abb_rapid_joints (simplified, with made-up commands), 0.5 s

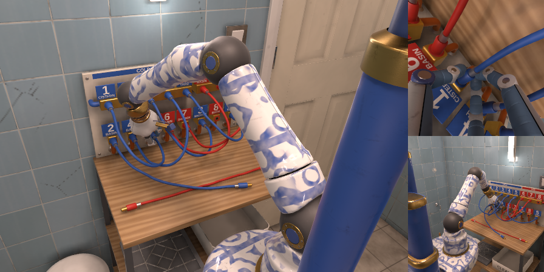R joints -5 44 15 84 -51 48 -53, 669 51 83, 37 -34 -86, -12 90 -41, 7, tips 0 -24 145, 6 1 146, -4 2 146. Torso joints 462. Base. Camera -171 389 675, 70 -46 -54, -52 -85 4
MoveAbsJ [-5.0,43.8,14.9,84.0,-51.0,47.9,-53.5], v10, fine, tool0;
g_MoveTo 7.1;
Set_thumb [0.0,-24.4,144.7];
Set_index [5.6,1.5,145.9];
Set_middle [-3.8,2.2,146.1];
Set_torso [461.8];
Set_base [0.0,0.0,0.0];

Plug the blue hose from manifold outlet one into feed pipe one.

MoveAbsJ [-4.8,45.5,15.0,80.9,-50.9,48.2,-55.1], v30, fine, tool0;
g_MoveTo 49.3;
Set_thumb [0.0,12.3,120.9];
Set_index [-37.1,-21.6,91.8];
Set_middle [37.4,-21.9,91.3];
Set_base [-0.2,0.0,0.0];
